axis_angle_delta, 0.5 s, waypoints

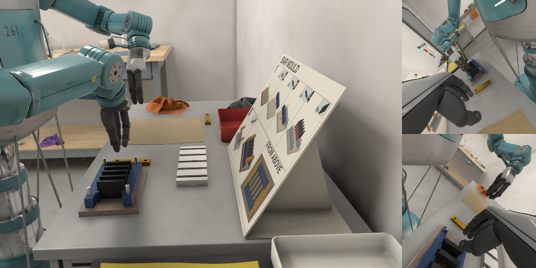R 333 -67 96, -2 2 -100, 6 100 2, 13, tips 15 32 124, 21 60 125, 4 61 125. L 346 154 151, 0 -1 -100, -11 99 -1, 36, tips 15 -21 124, 21 -72 125, 4 -73 125. Base. Camera 527 -821 383, 0 94 -34, 100 -1 -3

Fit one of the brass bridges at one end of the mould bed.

right position: 0.7 2.9 0.9; rotation: -0.04 -0.01 -1.00 34.5; gripper: 1.3; thumb: 0.0 0.0 0.0; index: 0.0 0.0 0.0; middle: 0.0 0.0 0.0
left position: -0.1 3.0 0.0; rotation: 0.02 -0.03 1.00 1.2; thumb: 0.0 0.0 0.0; middle: 0.0 0.1 0.0
